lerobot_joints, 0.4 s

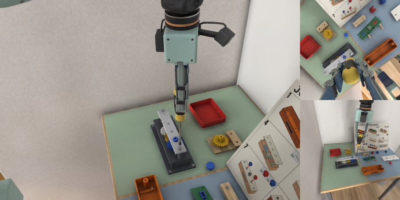R joints 6 27 37 84 -17 74 -124, 519 182 260, 1 0 -100, -39 -92 0, 31. Torso joints 319. Base. Camera 362 -263 652, 14 76 -64, 97 -24 -7
{"j1.pos": 5.7, "j2.pos": 27.3, "j3.pos": 37.1, "j4.pos": 83.8, "j5.pos": -16.9, "j6.pos": 74.1, "j7.pos": -123.8, "grip.pos": 22, "t1.pos": 319.3, "forward.pos": 0.0, "left.pos": 0.0, "turn_left.pos": 0.0}

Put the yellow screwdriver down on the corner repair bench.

{"j1.pos": 0.9, "j2.pos": 21.9, "j3.pos": 33.5, "j4.pos": 87.0, "j5.pos": -12.1, "j6.pos": 74.7, "j7.pos": -96.8, "grip.pos": 19, "t1.pos": 319.4, "forward.pos": 0.0, "left.pos": 0.0, "turn_left.pos": 0.0}
